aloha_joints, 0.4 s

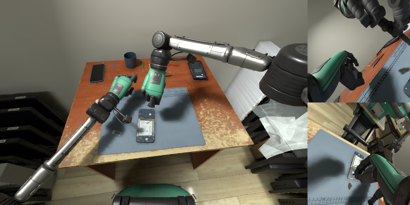R joints 91 17 -93 71 117 -92 -118, 465 -6 846, 9 9 -99, -98 20 -7, 0, tips 13 38 125, 21 48 122, 4 54 123, -9 33 67, -19 34 62. L joints 13 29 -27 104 -3 -8 23, 582 95 824, 73 -26 -63, -52 38 -76, 10, tips 17 -29 107, 18 -65 108, 6 -43 74, -10 -40 66, -21 -40 60. Torso joints 218. Base. Head 0 44. Camera 148 0 1259, 60 0 -80, 0 -100 0
[0.230, 0.505, -0.464, 1.820, -0.060, -0.136, 0.399, 0.11, 0.017, -0.029, 0.107, 0.018, -0.065, 0.108, 0.006, -0.043, 0.074, -0.010, -0.040, 0.066, -0.021, -0.040, 0.060, 1.596, 0.296, -1.630, 1.237, 2.050, -1.603, -2.054, 0.00, 0.013, 0.038, 0.125, 0.021, 0.048, 0.122, 0.004, 0.054, 0.123, -0.009, 0.033, 0.067, -0.019, 0.034, 0.062, 0.218, 0.000, 0.000, 0.000, 0.003, 0.766]

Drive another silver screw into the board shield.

[0.230, 0.505, -0.464, 1.819, -0.060, -0.136, 0.399, 0.11, 0.017, -0.028, 0.107, 0.018, -0.065, 0.108, 0.006, -0.043, 0.074, -0.010, -0.040, 0.065, -0.021, -0.040, 0.060, 1.594, 0.306, -1.627, 1.247, 2.051, -1.585, -2.024, 0.00, 0.011, 0.046, 0.122, 0.020, 0.047, 0.122, 0.005, 0.049, 0.120, -0.009, 0.033, 0.067, -0.018, 0.034, 0.063, 0.218, 0.000, 0.000, 0.000, 0.004, 0.766]
